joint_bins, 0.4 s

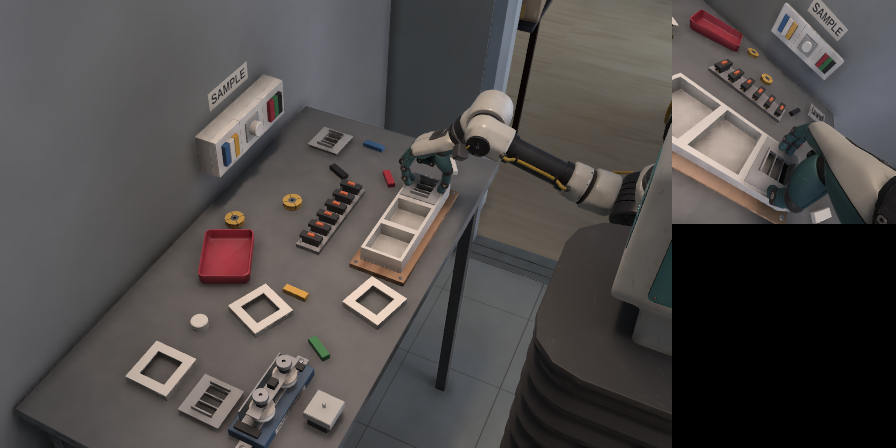R joints 3 24 106 21 -71 7, 463 -339 62, 1 0 -100, 100 0 1, 53, tips 15 13 124, 24 81 125, 6 81 125, -10 40 66, -22 39 60. Torso joints 440. Base. Camera 89 791 1042, 33 -65 -68, -89 -46 0

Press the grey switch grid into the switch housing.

132 125 142 133 112 117 254 129 108 125 127 149 126 128 154 127 128 128 128 128 128 128 128 128 128 128
